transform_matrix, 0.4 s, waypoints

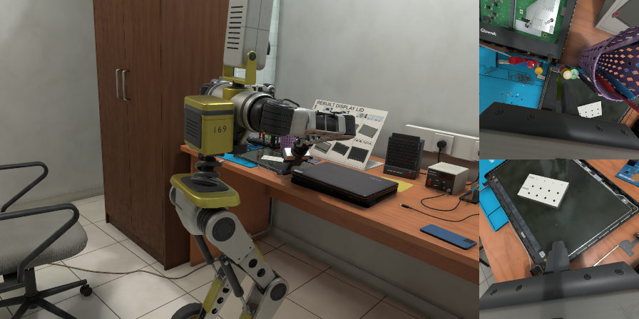R 427 200 772, 13 63 -77, 98 -21 -1, 0. L 516 505 867, 9 0 -100, 28 -96 3, 10. Base. Camera -632 -1185 1320, 48 83 -29, 87 -49 4
right matrix: 0.170 0.978 0.125 0.427 0.751 -0.210 0.626 0.200 0.639 -0.012 -0.769 0.772; gripper: 0.000
left matrix: 0.956 0.279 0.089 0.516 0.281 -0.960 -0.003 0.505 0.085 0.028 -0.996 0.867; gripper: 0.010
base: 0.000 0.000 0.000

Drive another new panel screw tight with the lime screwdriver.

right matrix: 0.171 0.977 0.124 0.427 0.753 -0.211 0.623 0.199 0.635 -0.013 -0.772 0.770
left matrix: 0.417 0.905 0.087 0.515 0.908 -0.418 -0.001 0.505 0.035 0.079 -0.996 0.868; gripper: 0.000
